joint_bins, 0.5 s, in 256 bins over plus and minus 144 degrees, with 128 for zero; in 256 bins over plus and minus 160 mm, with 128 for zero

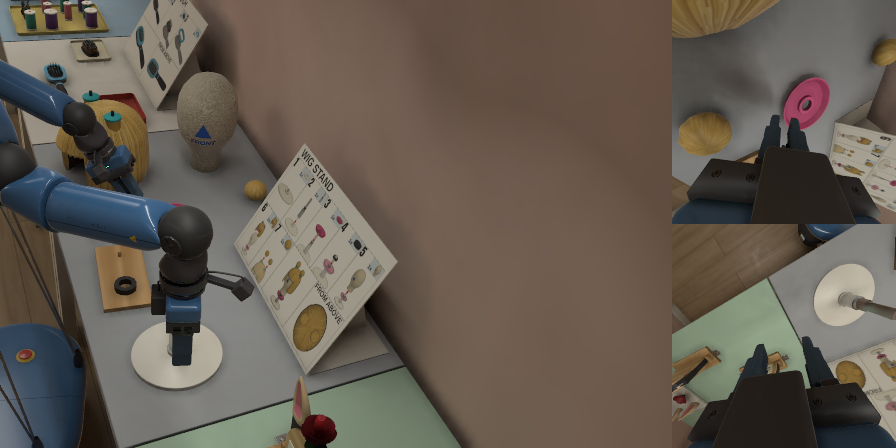R joints 35 19 83 0 -102 147, 465 -483 983, 0 0 -100, 3 100 0, 51. L joints -20 -20 90 -10 -41 108, 379 130 821, 50 -7 -86, 86 -12 50, 14. Torso joints 845. Base. Camera 423 -1249 1826, 25 76 -60, 97 -20 15

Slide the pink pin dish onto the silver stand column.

128 128 128 128 128 128 137 129 130 123 128 130 128 38 128 128 128 128
